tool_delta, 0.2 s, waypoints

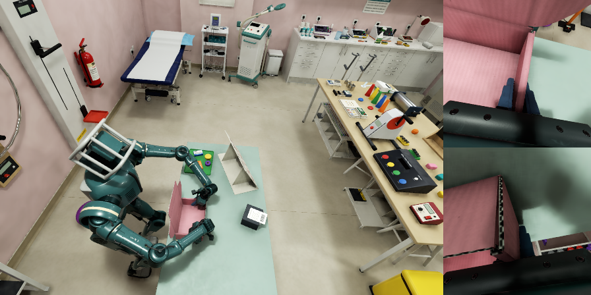R -106 1309 544, -56 83 2, -2 0 -100, 10. L -95 1309 782, -56 83 1, 3 0 100, 15. Base. Camera 2116, 5 70 71, 100 -7 0

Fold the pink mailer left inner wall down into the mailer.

R501502507500494500495 L502502505500506500506 B500500500
